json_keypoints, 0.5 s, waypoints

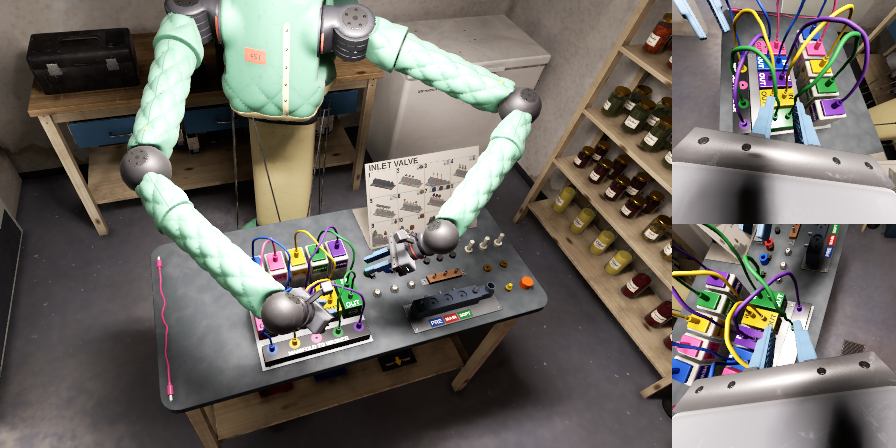R 835 231 227, -51 47 -72, 68 73 0, 26. L 697 339 234, 5 -79 -61, -100 -6 -1, 26. Base. Camera 1397 199 1210, -65 3 -76, -4 100 8
{"right": {"points": [895.7, 174.6, 313.6, 819.2, 214.0, 226.8, 850.8, 247.9, 226.7]}, "left": {"points": [690.3, 433.6, 307.7, 673.7, 337.6, 234.0, 719.6, 340.4, 234.4]}, "base": [0.0, 0.0, 0.000]}

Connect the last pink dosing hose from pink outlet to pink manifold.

{"right": {"points": [882.8, 100.6, 377.2, 821.4, 146.1, 281.8, 859.2, 172.9, 281.5]}, "left": {"points": [701.6, 388.4, 366.8, 673.1, 306.0, 281.2, 718.9, 302.6, 281.5]}}
